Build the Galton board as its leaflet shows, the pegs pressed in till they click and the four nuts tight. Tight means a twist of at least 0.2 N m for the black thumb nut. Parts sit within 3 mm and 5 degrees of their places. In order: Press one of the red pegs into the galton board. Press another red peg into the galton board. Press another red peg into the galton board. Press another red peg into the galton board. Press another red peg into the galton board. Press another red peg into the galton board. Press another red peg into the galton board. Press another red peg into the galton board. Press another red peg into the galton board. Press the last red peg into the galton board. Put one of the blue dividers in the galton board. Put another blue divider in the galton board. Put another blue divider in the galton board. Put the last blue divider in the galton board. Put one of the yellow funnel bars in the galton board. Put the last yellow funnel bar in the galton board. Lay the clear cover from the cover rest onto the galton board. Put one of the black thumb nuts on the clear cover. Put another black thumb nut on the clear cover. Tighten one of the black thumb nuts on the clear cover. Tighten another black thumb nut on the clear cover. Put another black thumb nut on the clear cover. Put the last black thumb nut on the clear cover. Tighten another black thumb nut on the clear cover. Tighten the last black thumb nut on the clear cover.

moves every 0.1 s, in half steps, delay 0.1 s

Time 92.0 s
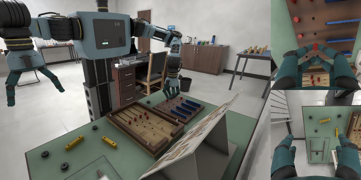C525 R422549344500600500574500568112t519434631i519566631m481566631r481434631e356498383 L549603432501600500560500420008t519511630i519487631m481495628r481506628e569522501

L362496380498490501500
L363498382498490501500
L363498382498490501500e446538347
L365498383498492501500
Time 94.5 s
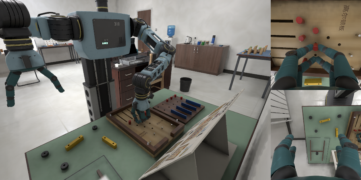C525 R422549344500600500574500568112t519434631i519566631m481566631r481434631e356498383 L505613392496600504568505427008t519511630i519487630m481495628r481506628e545538453

L501516502
L501518502
L501520502
L501518504
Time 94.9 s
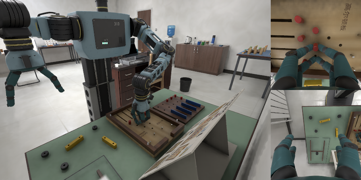C525 R421549345500600500574500568112t519434631i519566631m481566631r481434631e356498383 L505614392497600504568505427007t519511630i519488630m481495628r481506628e544539453

Lt500485493i501525486m500517490
hold
hold
L501506502t500488495i501521490m500514492r500486492
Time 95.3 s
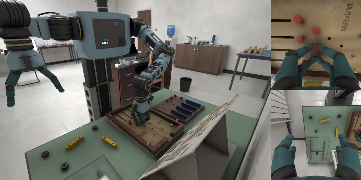C525 R422549344500600500574500568112t519434631i519566631m481566631r481434631e356498383 L505615392497600504568505427008t519511630i519487630m481495628r481506628e544539453

L501504502t500496498i500509497m500506497r500494497
L501502502t500501500i500499500m500499500r500501500
L501500502t500503500i500497500m500497500r500503500
L501498502t500505500i500496500m500495500r500505500
L501490502t500514501i500487500m500485502r500515502
L501472504i500486500m500484502r500515502
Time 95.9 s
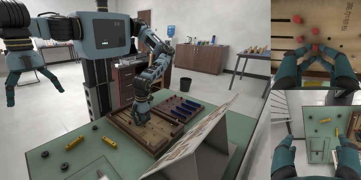C525 R422549344500600500574500568112t519434631i519566631m481566631r481434631e356498383 L505615392497600504568505427020t519517630i519482631m481489629r481512629e545539453

L504454509t500509501i500492500m500486502r500513502
L521444531i500498500m500491501r500508501
L542444557499500498500
L572460590
